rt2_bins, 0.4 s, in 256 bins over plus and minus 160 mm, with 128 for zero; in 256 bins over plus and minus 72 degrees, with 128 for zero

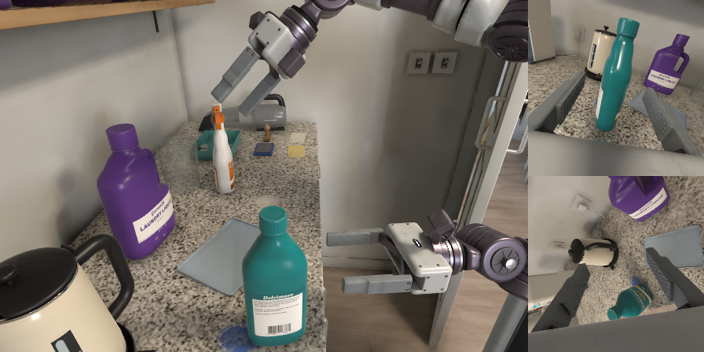R 518 -466 1266, 65 -30 -70, -75 -42 -52, 86. L 500 -230 1071, 82 -57 1, -57 -82 -2, 88. Camera 806 1 1426, -52 -70 -49, -79 61 -4

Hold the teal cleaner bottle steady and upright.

0 134 132 125 132 129 122 45 131 120 119 127 129 133 47
